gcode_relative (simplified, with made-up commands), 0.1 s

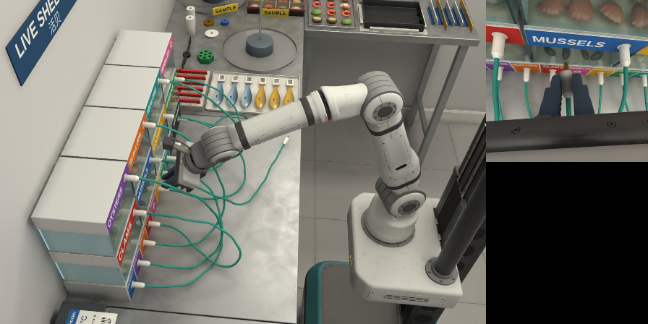R 694 138 213, 64 -10 -76, 9 -98 20, 12. Base. Camera 423 950 1181, 6 -68 -73, -99 -10 1

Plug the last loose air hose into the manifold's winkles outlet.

G91 G1 X1.4 Y-5.2 Z-23.0 A0.2 B-0.3 C-0.9 S0.3
